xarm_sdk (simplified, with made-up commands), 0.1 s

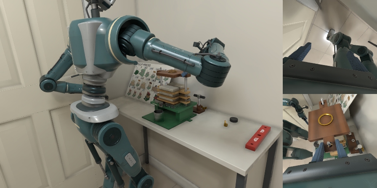R 402 -212 1036, 0 74 -67, 100 0 -1, 34. L 119 270 716, -3 -11 -99, 29 -95 9, 110. Base. Camera -377 -803 1239, 59 75 -30, 77 -63 -7
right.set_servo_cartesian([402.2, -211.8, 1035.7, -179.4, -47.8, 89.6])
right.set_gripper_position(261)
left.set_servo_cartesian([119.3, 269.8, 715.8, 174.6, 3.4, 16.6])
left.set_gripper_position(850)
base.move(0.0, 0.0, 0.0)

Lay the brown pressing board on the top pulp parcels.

right.set_servo_cartesian([402.0, -210.5, 1013.6, -179.9, -48.2, 89.9])
right.set_gripper_position(8)
left.set_servo_cartesian([119.3, 269.8, 715.8, 174.5, 3.4, 16.6])
base.move(-0.1, 0.0, 0.0)
